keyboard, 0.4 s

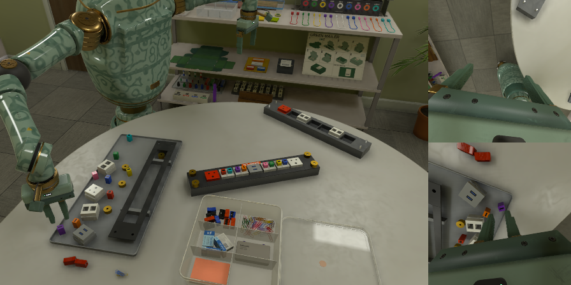R -411 699 586, -1 100 1, -91 0 -41, 24. L 143 530 1382, 0 100 0, -54 0 -84, 110. Base. Camera 763, 1 61 80, 100 -1 0

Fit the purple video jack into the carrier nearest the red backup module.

R> a4 f10 s4
